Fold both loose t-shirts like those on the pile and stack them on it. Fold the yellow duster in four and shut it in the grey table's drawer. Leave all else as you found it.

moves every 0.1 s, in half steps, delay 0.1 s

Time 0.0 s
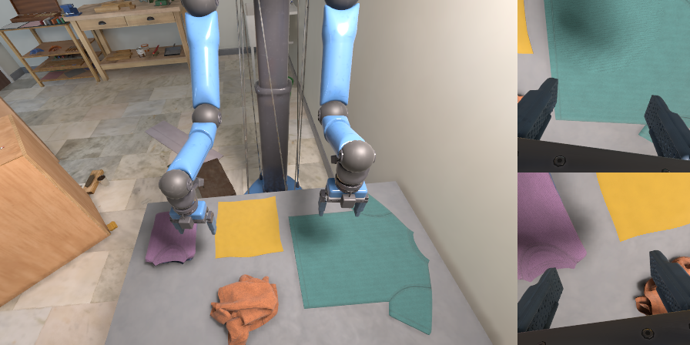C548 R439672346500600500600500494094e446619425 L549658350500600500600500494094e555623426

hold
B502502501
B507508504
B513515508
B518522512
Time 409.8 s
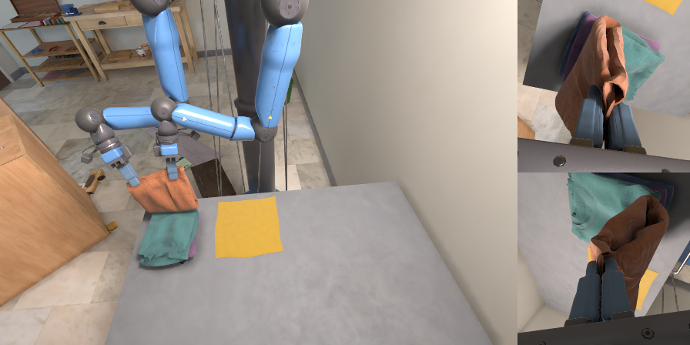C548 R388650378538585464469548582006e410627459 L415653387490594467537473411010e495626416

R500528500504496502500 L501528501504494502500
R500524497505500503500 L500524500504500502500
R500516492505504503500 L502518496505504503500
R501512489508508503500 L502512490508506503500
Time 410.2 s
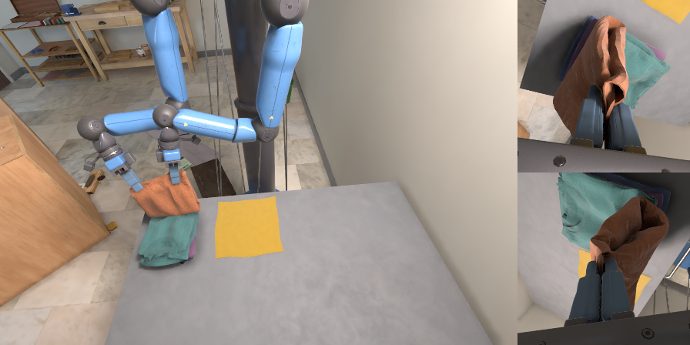C548 R388656377536588468468544584006e410627459 L415659387488595471537477410010e497626416

R501508486510508505500 L501510483508508503500
R500508482511508503500 L501508475508508503500
R500506476510508502500 L502506469508508503500
R502504472508508503500 L502506463508508503500
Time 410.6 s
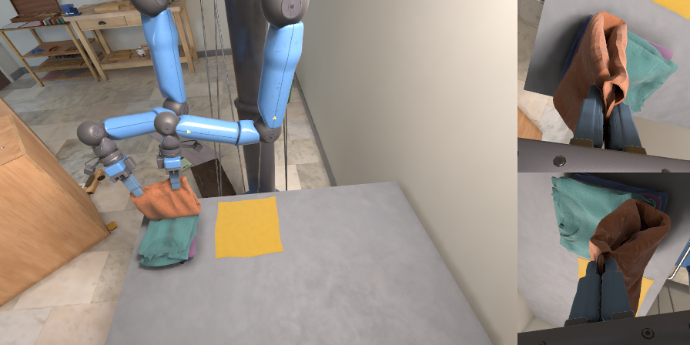C548 R388657373533590472472537589006e408627455 L415661382485596477533483407010e498627415

R502504469510508505500 L504504456508508503500
R502502466508508503500 L505502455507508502500
R502502472507508502500 L505500461506506500500
R501500480507506502500 L503500470504504502500
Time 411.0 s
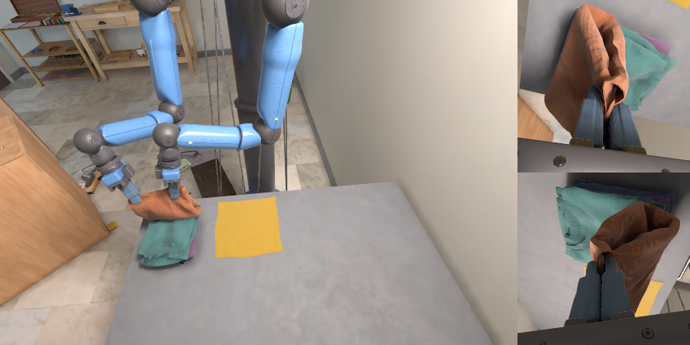C548 R388658366529593476477531592006e406626449 L416662372483597483527489405010e497626412

R499498490 L502500485
R500500497
hold
hold
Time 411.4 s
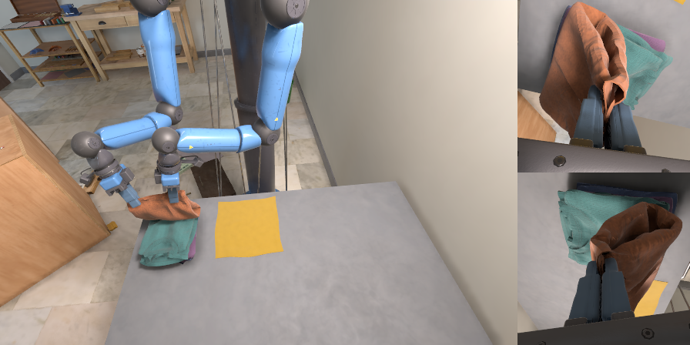C548 R388659364528593477478529593006e406625447 L417662370482597484527489404010e497626412

hold
hold
hold
R500502494503502500500 L500502494503502500500
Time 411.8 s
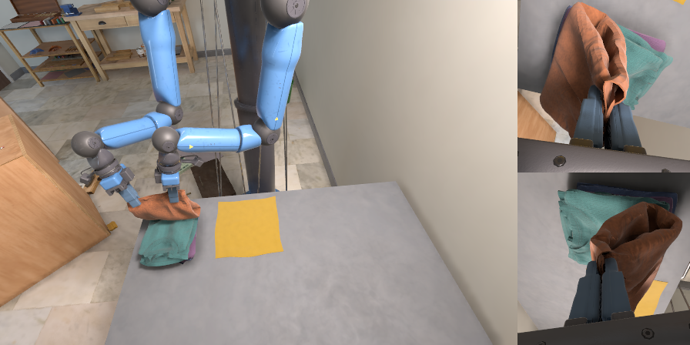C548 R388658364528593477478529593006e406625447 L417662370482597484527489404010e497626412

R500506492506502500500 L501506489506504500500
R499510484508504500500 L501510480507506502500
R498514480510506502500 L500514473510506502500
R500516479511506503500 L502516472510506502500
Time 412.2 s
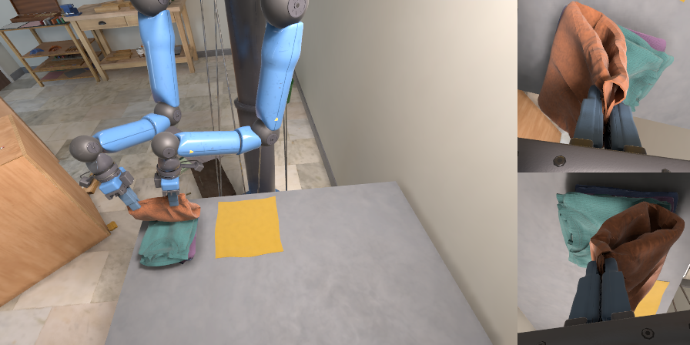C548 R388661361527595482481524595006e404624443 L417664366481598490523494403010e496626410

R500516479513508502500 L503518473510508502500
R501516480513508502500 L501518475510508502500
R501516480513506502500 L500516476508508500500
R500518482513506502500 L501518477508506500500
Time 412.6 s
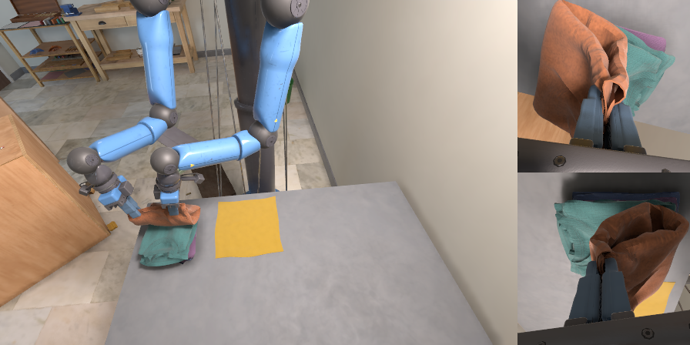C548 R388665357525596490486514598006e403622436 L417668360480598498517501402009e494625406

R500520482513506502500 L501520477510506502500
R500520482513506502500 L501520477510506502500
R500520482513506502500 L501520477508506500500
R500520482513504502500 L500520479508504500500
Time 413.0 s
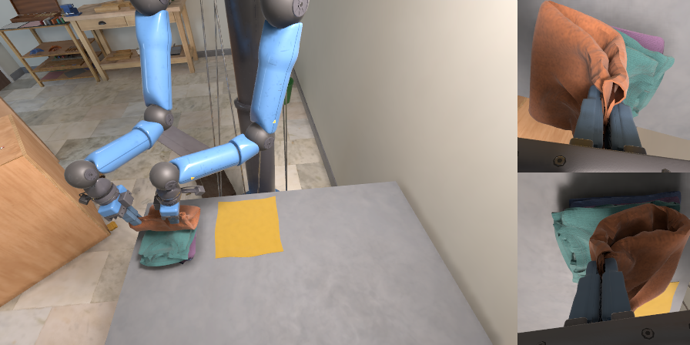C548 R388669353523597498490504599006e402619429 L417673355479598506513509401009e492624402

R500522482514504501500 L501522480510504502500
R501524483514504501500 L501524480510504502500
R501524483515504502500 L501524480508504500500
R500524482515504502500 L502524482508504500500
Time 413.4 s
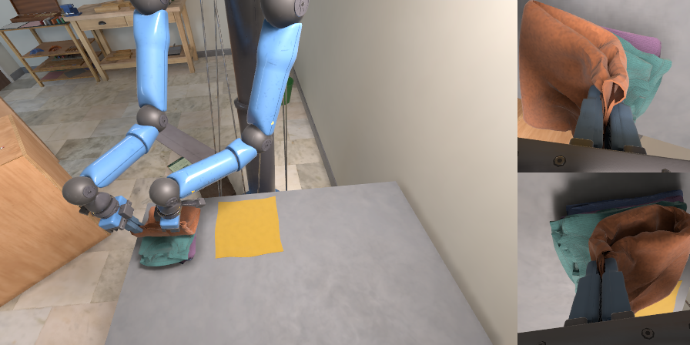C548 R388675349522597509493493599006e400614420 L417678351478597513510516402009e489622397

R501524483514504501500 L501524483508504500500
R501526486514502501500 L501526486511502501500
R499526487514500501500 L501524489511500501500
R499520490510500502500 L500520492508500500500
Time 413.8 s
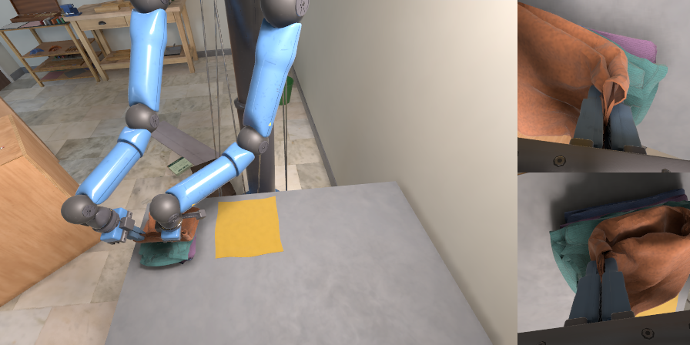C548 R389681345522596519494481598006e398605408 L417684348478595521508523403009e486620392

R500514494507500502500 L500514494506500500500
R500508497504500502500 L501508499
hold
hold
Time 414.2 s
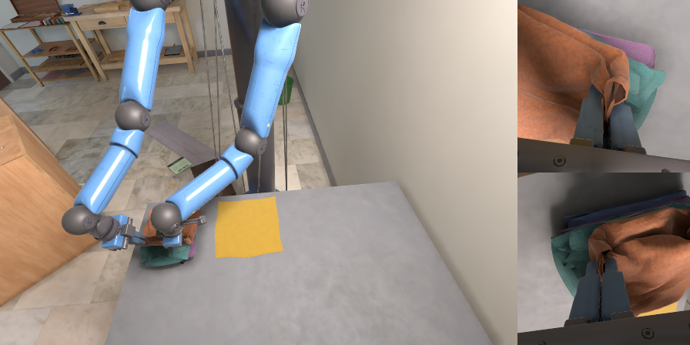C548 R389683344521595523495478597006e397600403 L418686347478595523508526404009e485619390

hold
hold
hold
hold
hold
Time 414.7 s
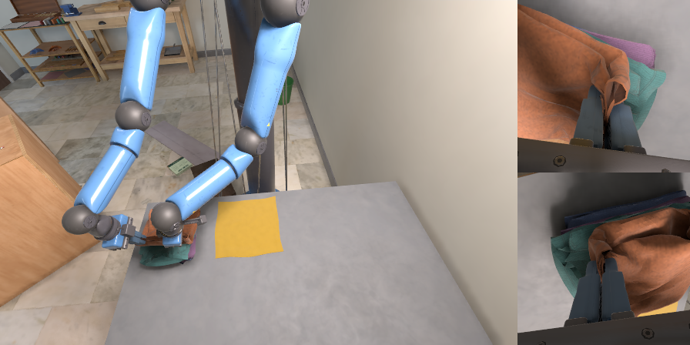C548 R389683344521595523495478597006e397601404 L418686347478595523508525404009e485619391

hold
hold
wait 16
R500498497497500500512 L500498494497500500511
R500496492494500500524 L501498489494500500522
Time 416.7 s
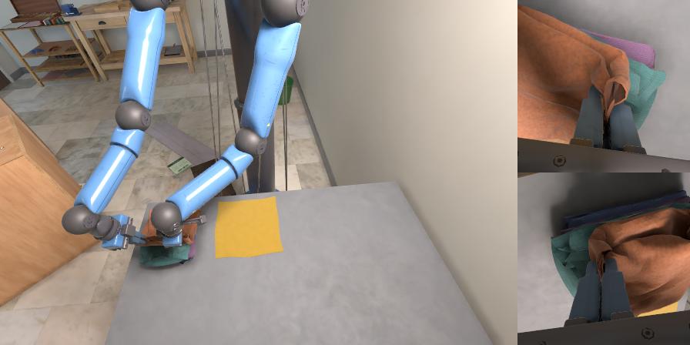C548 R389683344521595522495478597006e397601404 L418686347478595523508525404009e485619391

R501496489494500500500 L501498489493500501500
R499498487493500498535 L501498489493500501533
R499498487492500500500 L502496487492500500500
R501496489493500501529 L501496486492500500525
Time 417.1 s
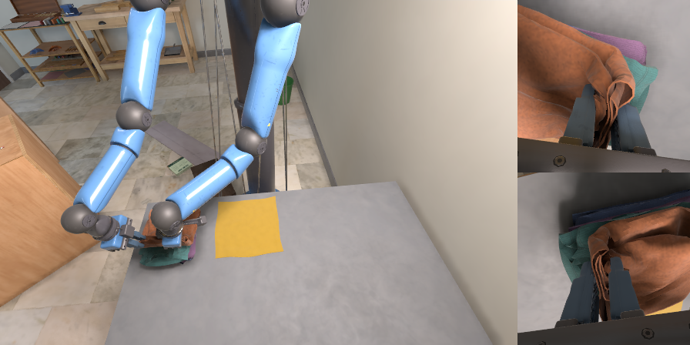C548 R388682342522596517494483598031e397602405 L418686344478596518508520402035e486620391

R501496489494500500500 L499498487493500498500
R501498489493500498512 L501498489493500498511
R499498487492500500500 L501496489492500500500
R499498490493500501500 L502498487493500501500
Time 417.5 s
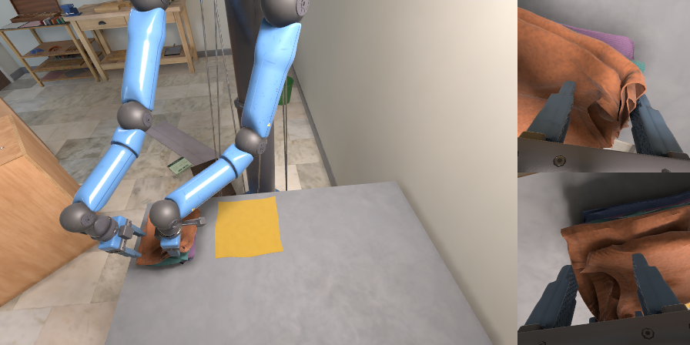C548 R389682338522597511494489599064e397603406 L418685341479597511509513401064e486620391

R500498494 L502498493496500501500
hold
hold
L500500500
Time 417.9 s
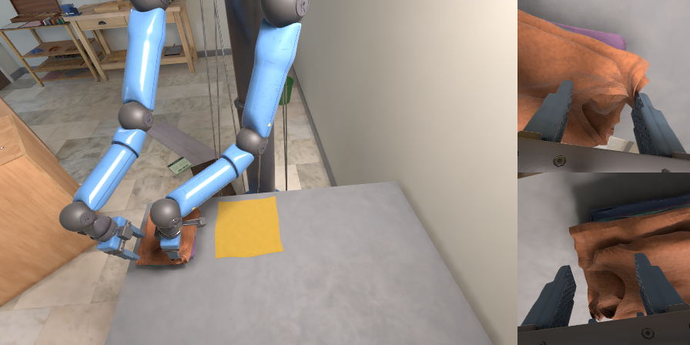C548 R389681338522597510494491599064e397603406 L418685340478597509509511401064e486620392

hold
hold
hold
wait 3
R500490494496500498500 L500492494497500500500
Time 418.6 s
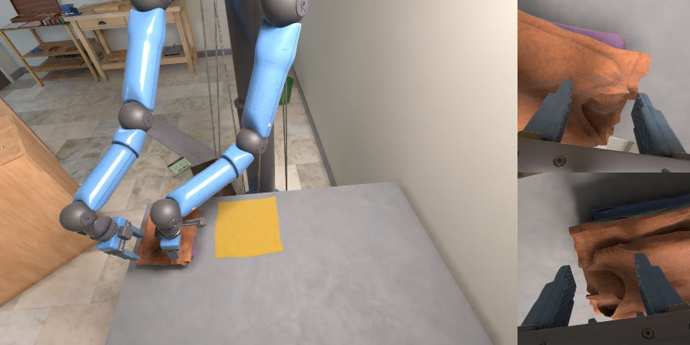C548 R389682338522597510494491599064e397603406 L418685340478597509509511401064e486620392

R499480490492500500500 L501482489493500498500
R498470486489500499500 L504470483490500498500
R498464483485500498500 L504462480489500499500
R498460486483500499500 L505460485487500501500
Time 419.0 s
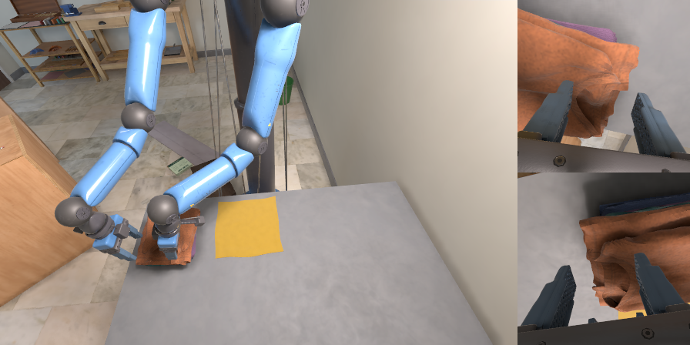C548 R388676334523597502494500600064e398606409 L419679336479598503509505400064e486620392

R499458490483502499500 L505460490486500499500
R500458494485500498500 L506458495487500498500
R499460499485500498500 L509458498489500499500
R499458501486500499500 L508460500489500499500
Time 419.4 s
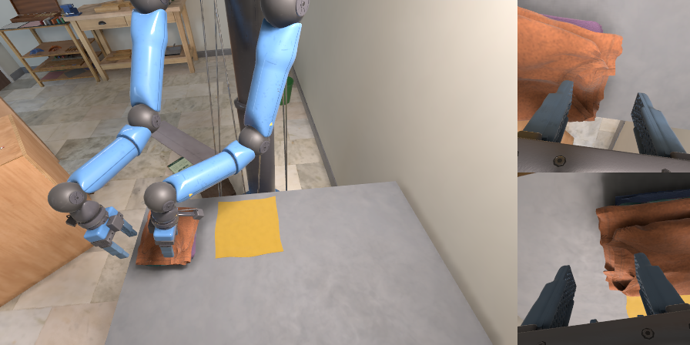C548 R388666333524597489495512599064e399611415 L420670334480598493509495401064e488621395

R498458504484500501500 L510458502489500499500
R498458507483500499500 L512458505487500498500
R501460510485500498500 L514460509489500499500
R501468510489500499500 L509466510492500500500
